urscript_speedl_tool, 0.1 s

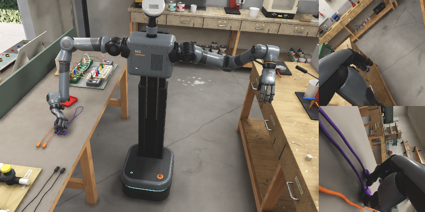R -562 1038 1210, -18 72 -67, 86 -21 -46, 9, tips 17 29 123, 25 64 125, 6 44 75, -13 40 67. L 570 698 1170, 0 100 0, 13 0 99, 96, tips 17 13 122, 29 -106 123, 6 -107 125, -18 -107 121. Base. Camera 1057, 3 56 83, 100 -5 0

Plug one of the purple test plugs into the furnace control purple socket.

speedl(in_tool([0.025, -0.008, 0.002, 0.00, 0.00, 0.00]), a=5) # right
rq_move(242) # right
set_thumb([-0.003, 0.042, 0.001]) # right
set_index([-0.007, -0.042, -0.001]) # right
set_middle([0.000, 0.000, 0.000]) # right
set_ring([0.000, 0.000, 0.000]) # right
speedl(in_tool([0.000, 0.000, 0.000, 0.00, 0.00, 0.00]), a=5) # left
rq_move(0) # left
set_thumb([0.000, 0.000, 0.000]) # left
set_index([0.000, 0.000, 0.000]) # left
set_middle([0.000, 0.000, 0.000]) # left
set_ring([0.000, 0.000, 0.000]) # left
set_base([0.000, 0.000, 0.00])
